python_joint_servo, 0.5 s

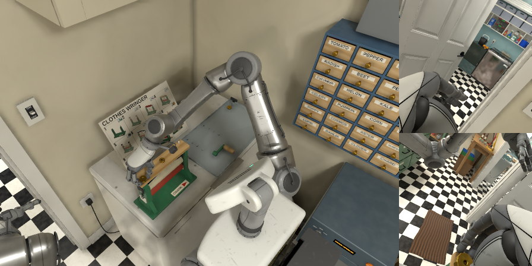R joints 138 44 -134 117 8 18 108, 480 61 248, -1 0 -100, 15 99 0, 23, tips 15 31 134, 26 70 135, 6 71 135, -11 47 60. L joints 31 52 22 129 51 -94 98, 605 422 376, 62 -65 -44, -69 -72 7, 104, tips 9 10 133, 25 -112 135, 6 -113 135, -11 -113 131. Torso joints 679. Base. Camera -74 334 1124, 47 -49 -73, -71 -70 1
right.servo_j([2.403, 0.767, -2.332, 2.036, 0.148, 0.316, 1.889])
right.gripper.move(0.023)
right.move_thumb(0.015, 0.031, 0.134)
right.move_index(0.026, 0.070, 0.135)
right.move_middle(0.006, 0.071, 0.135)
right.move_ring(-0.011, 0.047, 0.060)
left.servo_j([0.535, 0.901, 0.383, 2.252, 0.897, -1.632, 1.718])
left.gripper.move(0.104)
left.move_thumb(0.009, 0.010, 0.133)
left.move_index(0.025, -0.112, 0.135)
left.move_middle(0.006, -0.113, 0.135)
left.move_ring(-0.011, -0.113, 0.131)
torso.move(0.679)
base.move(0.000, 0.000, 0.000)

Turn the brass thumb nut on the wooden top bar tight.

right.servo_j([2.175, 0.627, -2.132, 1.581, -0.065, 1.131, 1.255])
right.gripper.move(0.028)
right.move_thumb(0.015, 0.028, 0.134)
right.move_index(0.026, 0.072, 0.135)
right.move_middle(0.006, 0.074, 0.135)
right.move_ring(-0.011, 0.045, 0.063)
left.servo_j([0.534, 0.900, 0.386, 2.253, 0.899, -1.632, 1.717])
